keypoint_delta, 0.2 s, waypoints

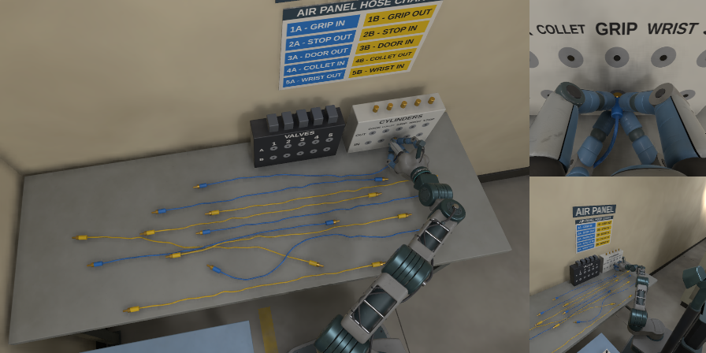R 456 1168 717, -17 40 90, 74 65 -15, 14, tips 0 -17 155, 15 0 155, 0 16 155, -17 0 155. Base. Camera 1226, 0 89 45, 100 -1 0

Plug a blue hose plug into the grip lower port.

R501499492484486503516514497t500491503i514500503m500513503r489500503
